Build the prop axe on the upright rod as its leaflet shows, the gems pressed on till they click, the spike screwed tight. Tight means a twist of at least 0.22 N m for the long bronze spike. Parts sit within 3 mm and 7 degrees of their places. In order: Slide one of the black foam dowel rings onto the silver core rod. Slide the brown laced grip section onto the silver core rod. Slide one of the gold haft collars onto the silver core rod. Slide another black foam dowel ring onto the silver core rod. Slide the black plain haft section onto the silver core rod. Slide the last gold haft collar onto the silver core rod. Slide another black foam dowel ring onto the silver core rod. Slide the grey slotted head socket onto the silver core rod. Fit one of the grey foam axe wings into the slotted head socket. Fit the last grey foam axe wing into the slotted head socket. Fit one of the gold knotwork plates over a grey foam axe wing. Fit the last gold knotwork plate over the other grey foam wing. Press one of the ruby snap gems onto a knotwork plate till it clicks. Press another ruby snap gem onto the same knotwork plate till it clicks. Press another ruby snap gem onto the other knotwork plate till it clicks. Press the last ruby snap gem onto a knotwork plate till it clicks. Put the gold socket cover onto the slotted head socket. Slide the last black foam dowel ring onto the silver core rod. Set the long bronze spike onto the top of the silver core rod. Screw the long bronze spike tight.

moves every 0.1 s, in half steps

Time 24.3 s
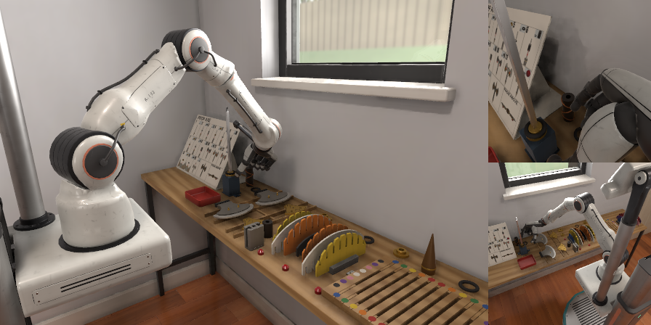C516 R495607588450582529545496589070t525507676i520634678m509562606r486557594l470555585e464491479

Rt497478500i502511499
Ri501504499
hold
hold
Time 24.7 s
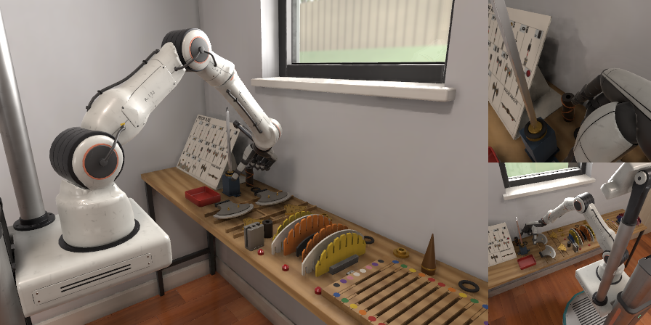C516 R495607588450582529545496589098t522485675i522646677m509562606r486557594l470555585e464491479

hold
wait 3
R500498500502502501500t500509501i500494501
R502498501502506504500t500515501i500489501
R505498504505510507500t500514500i500489500
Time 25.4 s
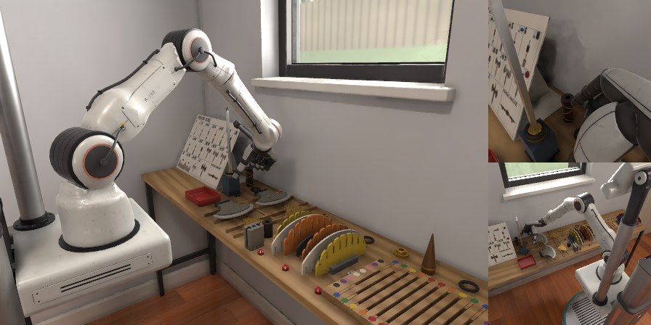C516 R496607589449581530547496588085t522494677i522639679m509562606r486557594l470555585e464491479

R506496508509514508500t500511500i500492499
R508496512512518510500t499512500i499491499
R510496516514524515500t499514500i499487500
R511496518515526516500t500512500i500487500
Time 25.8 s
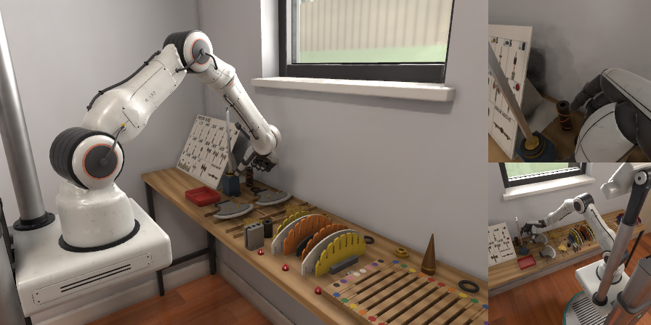C516 R498606592448574543559494581061t521511677i521625678m509562606r486557594l470555585e465492480

R511498518515528516500t500511500i500487500
R511498518514528515500t500510500i500488500
R510498516514528515500t500509500i500488500
R510496519515528516500t500509500i500489500
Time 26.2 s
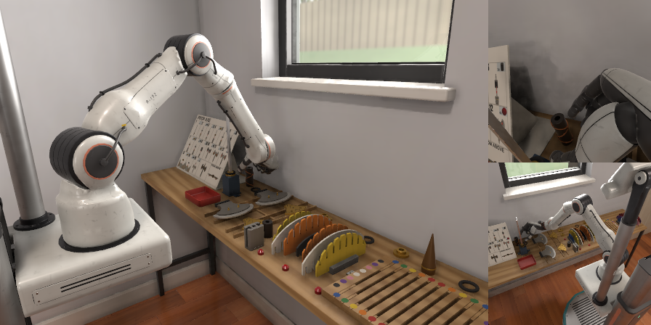C516 R500605598451562561575494566039t521524677i521608678m509562606r486557594l470555585e465494482

R510496519515526516500t500508500i500495500
R507498519515526516500t500502500i500496500
R507498517514526515500t500499500i500499500
R505498515512522513500t500502499i500495499m500500498r500500499l500500499
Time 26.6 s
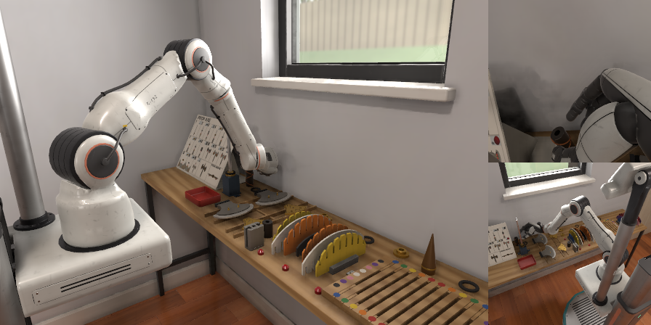C516 R503605603458549576587497550031t521530677i521602678m509562606r486557594l470555585e464497485

R505496512509518511500t500502500i500499500m499500500r501500500l500500499
R503498508506514505500t500502500i500498500r500500499
R500496503505508504500t501505500i501495500m500500498r500500497l500500498
Rt500501500i500499500m500501500r499500500l500500501
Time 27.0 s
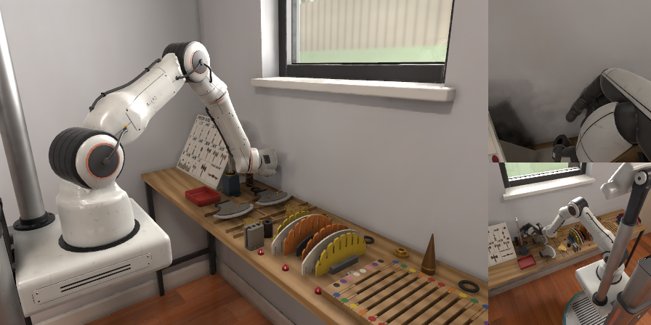C516 R504604605463543583591500541026t521533676i522598678m509561604r486557592l470556583e462498487

Rt500499500i499502500r500500502
Rm500500502r500500502
hold
R500498500
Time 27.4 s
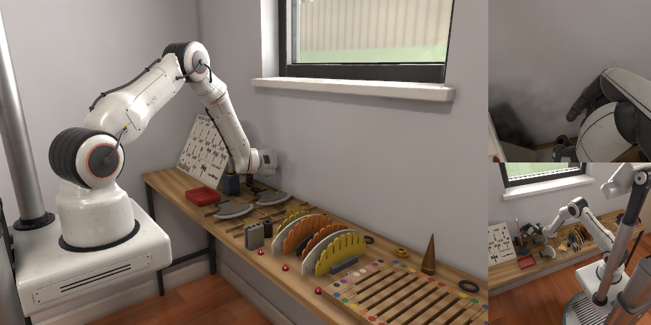C516 R504604606463542583591500541027t521532676i521600678m509562606r486557594l469555585e462498487

R498502506
R492510512
R486518525
R483524535
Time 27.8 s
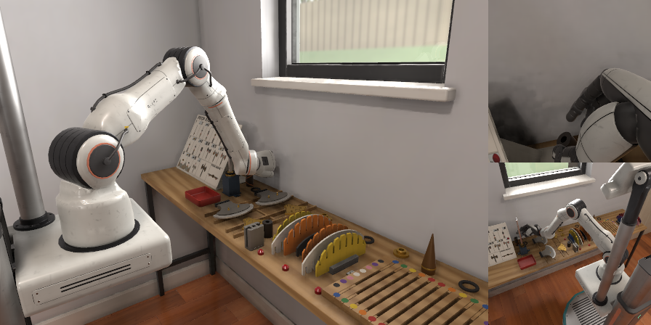C516 R502608610463542582591500541027t521532676i521600678m509562606r486557594l469555585e462501490

R485532529
R491530516
R497524503
R498518499
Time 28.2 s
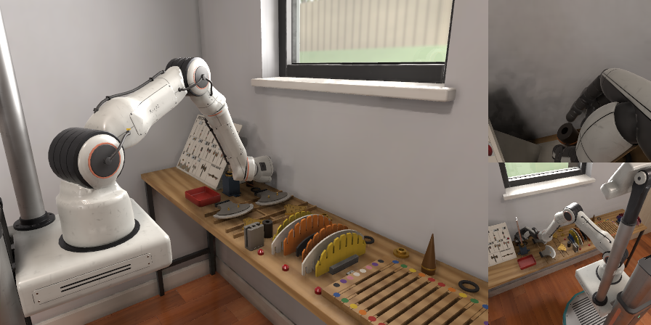C516 R501614614463542583591500541027t521532676i521600678m509562606r486557594l469555585e461508494

hold
hold
hold
hold
Rt500502500i500498500
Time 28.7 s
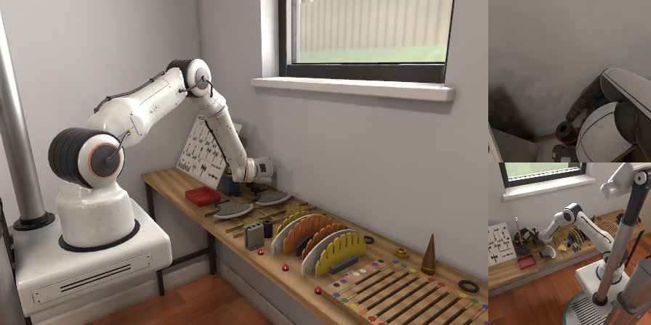C516 R501615614463542583591500541027t521532676i521600678m509562606r486557594l469555585e462509494

Rt500505500i500496500
Ri500496500
Rt500504500i500496500
Rt500503500i500496500
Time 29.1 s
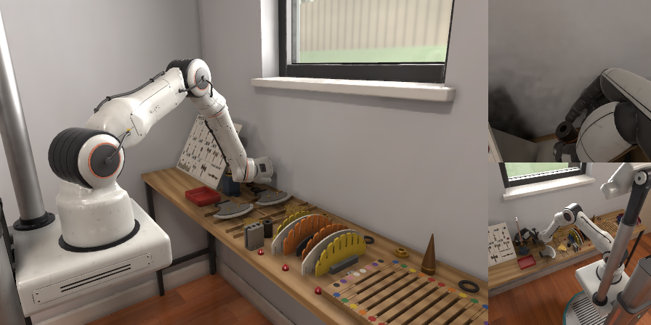C516 R501615614463542583591500541020t521538676i522596678m509561605r486557594l469555585e462509494

Rt500503500i500495500
Rt500503500i500495500
Rt500503500i500495500
Rt500499500i500498500
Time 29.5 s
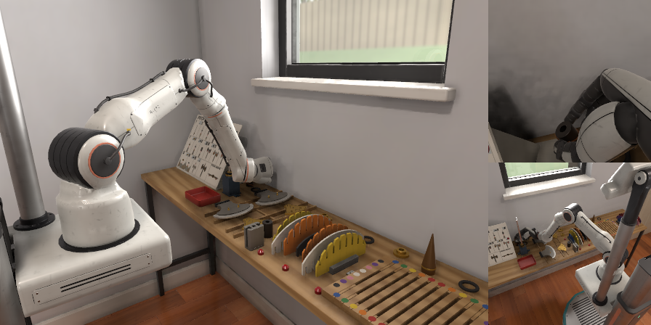C516 R501615614463542583591500541015t522540676i522592678m509561605r486557594l469555585e462509494

Rt500504499i500495498m500500499r500500499l501500499
Rt501510498i501490497m500500496r500500496l501501496
Rt501515496i502487496m500499495
Rm500500495r500500496l501501496
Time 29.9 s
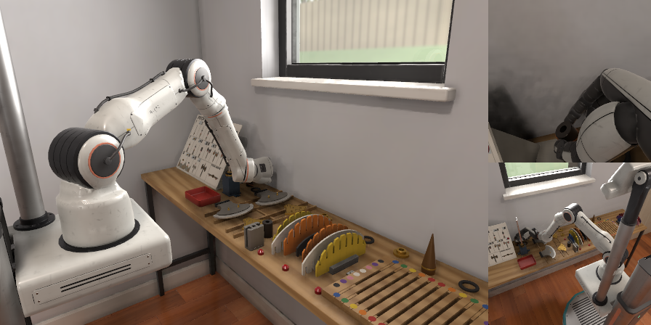C516 R501615614463542583591500541013t522541676i522590678m509561601r486557590l470556581e462509494

Ri502487497m500500495r500500496l501501496
Rm500500496r500500496
Ri501486496m500500496r500501496l500501497
Rt501513497m500500496r500501496l500501497
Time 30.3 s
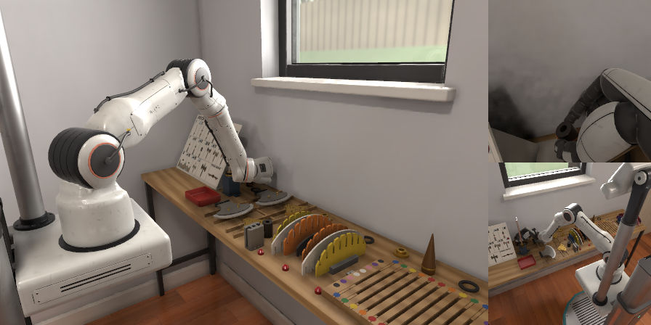C516 R501615614463542583591500541013t521542676i522590678m509562595r486558585l470558577e462509494

R500492497m500500496r500501496l500501497
R500482497m500500496r500501496l500501497
R498470499
R498462499m500502498r499502498l500501498
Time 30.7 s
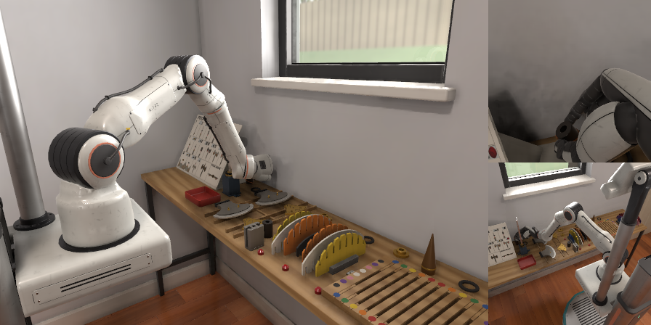C516 R500611614463542583591500541013t521541676i522590678m509562591r486559580l469559573e461506493

R498466499
R500478497
Rm500501499r500502499
R501494498
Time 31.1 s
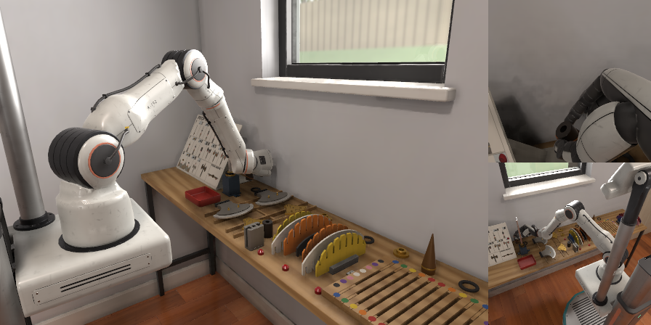C516 R501607614463543583591500541014t521541676i522590678m510564589r486561579l469560572e460503492

hold
hold
R498488493
R496476489501500498500
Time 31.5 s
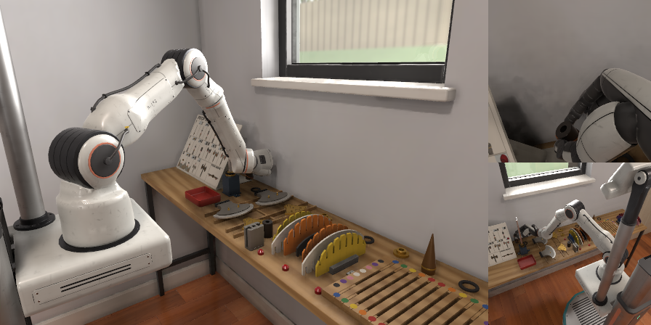C516 R501606613463542583591500541014t521541676i522590678m510564589r486561579l469560572e460502491

R496454483501498498500
R494434479501496498500
R495414472501496498500
R496400468501496498500
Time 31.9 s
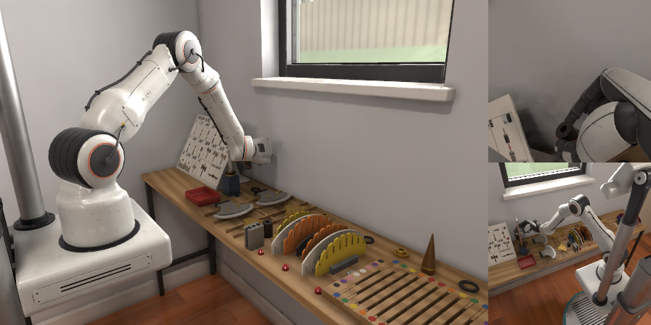C516 R499591608462542583591498542014t521541676i522590678m510564589r486561579l469560572e457492486

R496392465501494498500
R496390465501494498500
R496392465501494498500
R498390466
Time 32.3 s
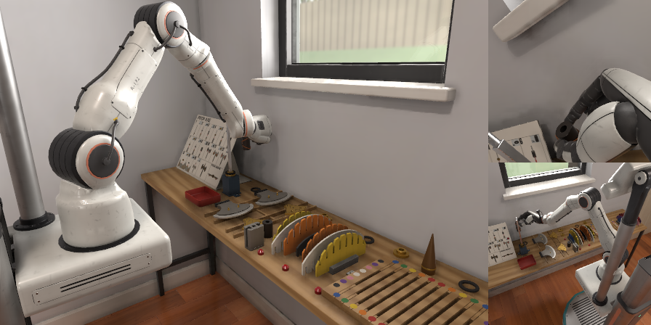C516 R498567601461542582590497544014t521541676i522590678m510564589r486561579l469560572e451476473

R498390469500494500500
R496390470
R495392472500494500500
R494388476500492500500
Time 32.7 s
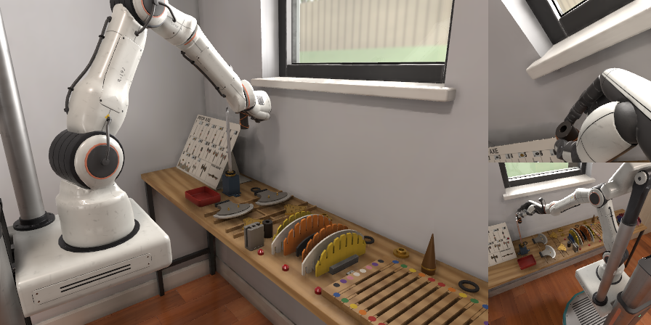C516 R497544596458542581588497547014t521541676i522590678m510564589r486561579l469560572e444466460

R490386484499490502500
R488392490497490503500
R487408497497488503500
R487424502499488502500
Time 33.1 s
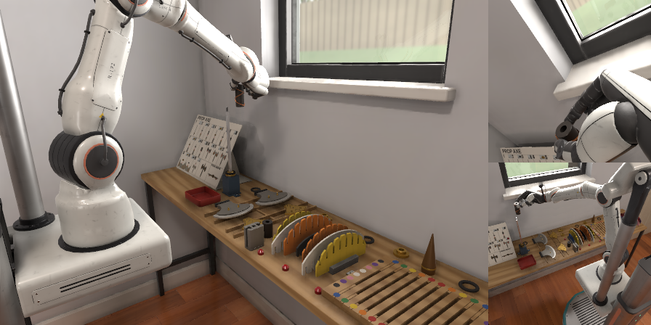C516 R494523594451542577584500554014t521541676i522590678m510564589r486561579l469560572e438461452

R490462502
R496492499500496500500
R498506499
hold
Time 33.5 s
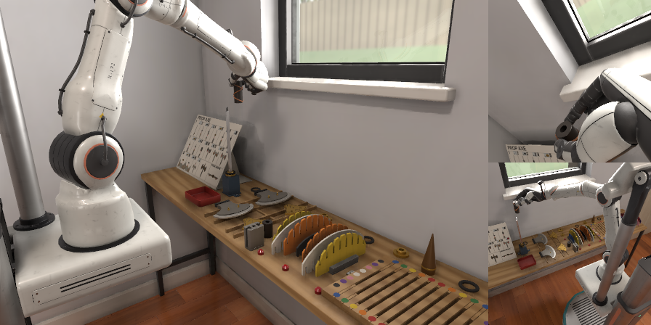C516 R493521595449543575583500556014t521541676i522590678m510564589r486561579l469560572e438461452

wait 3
R498496496
R500496494
R500496494
hold
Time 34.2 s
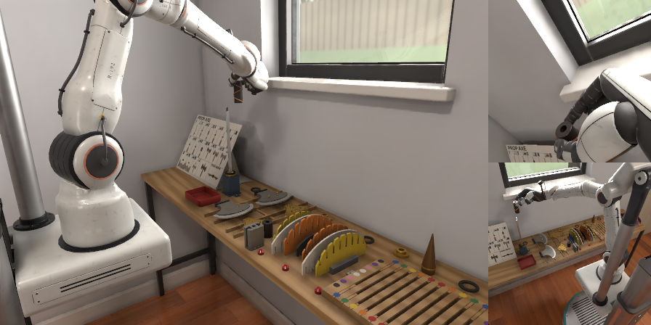C516 R493521595449542575583500556014t521541676i522590678m510564589r486561579l469560572e438461451

hold
R490498496
R478500494
R463504494499500502500
R451508495
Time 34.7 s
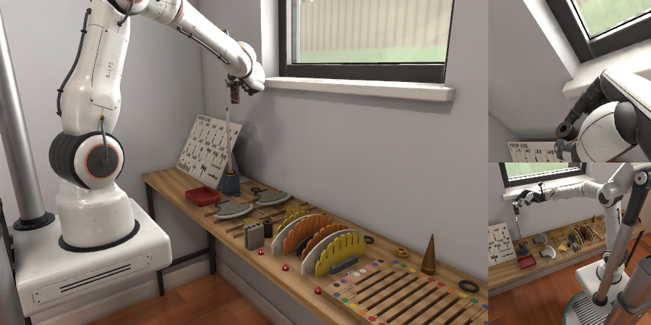C516 R490521594449542575583500556014t521541676i522590678m510564589r486561579l469560572e436460450

R456512496
R470520495
R484526497
R495530496
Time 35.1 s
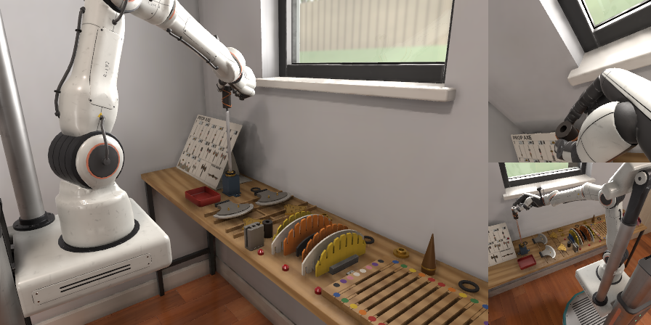C516 R482526594449543575583501556014t521541676i522590678m510564589r486561579l469560572e433459449

R500530497499498502500
R500532497
R500540497500500500500
R501548496
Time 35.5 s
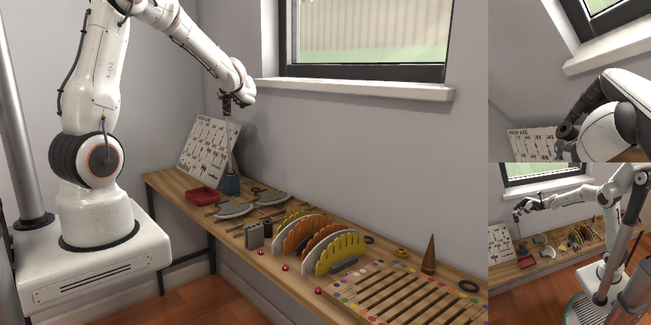C516 R482534594449543574583501556014t521541676i522590678m510564589r486561579l469560572e436460452

R500564497
R500578497
R498588496
R500588497
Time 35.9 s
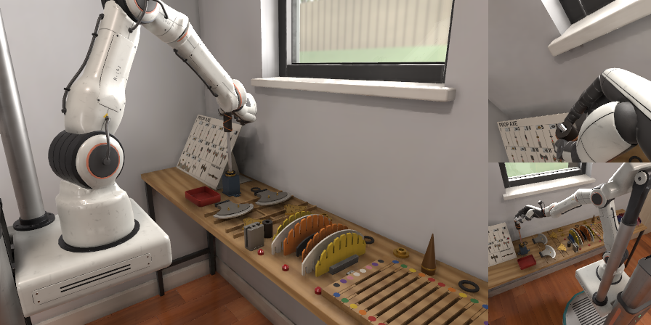C516 R482549594449543574583501556014t521541676i522590678m510564589r486561579l469560572e441464459

R500590497
R500590497
R498592496
R498588496
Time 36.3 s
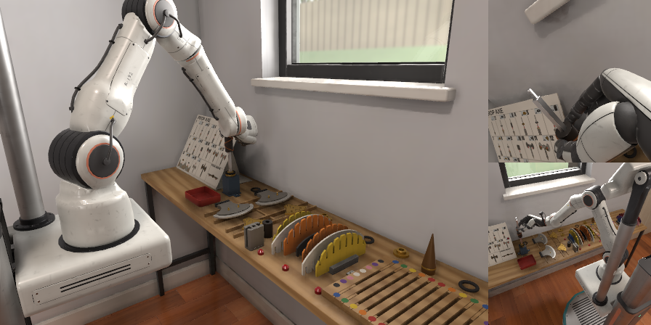C516 R482572594449543574582501557014t521541676i522590678m510564589r486561579l469560572e448472469

R500578497
R500562497
R500548497
R500536497
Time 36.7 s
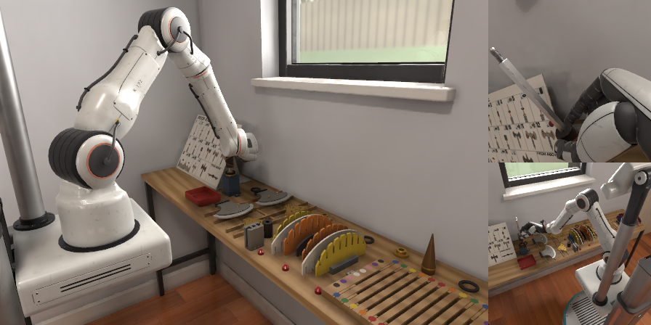C516 R482587594448543574583501556014t521541676i522590678m510564589r486561579l469560572e453480476

R500524497
R500516497
R500506497
hold
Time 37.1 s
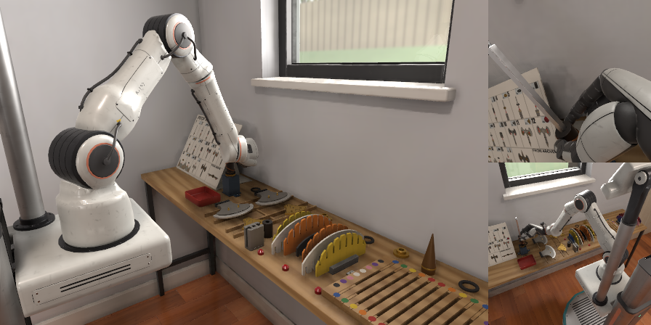C516 R482591594449543574583501556014t522541676i522590678m510564589r486561579l469560572e454482478

hold
Rt500511498i502490498
Rt500504499i501497499
Rt500499500i500501500
Rt500499500
Rt500498500i500502500
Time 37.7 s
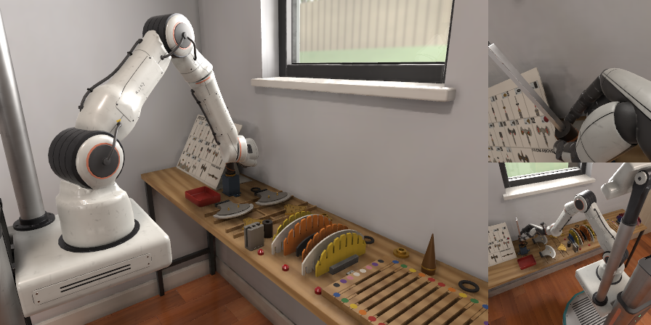C516 R482591594449543574583501556017t522539676i522591678m510564589r486561579l469560572e454482478

Rt500498500i500502500
Rt500494500i500506500m500499502r500499502l500499502
Rt499494500i499507500m500499508
Rm499499508r500497508l501497507
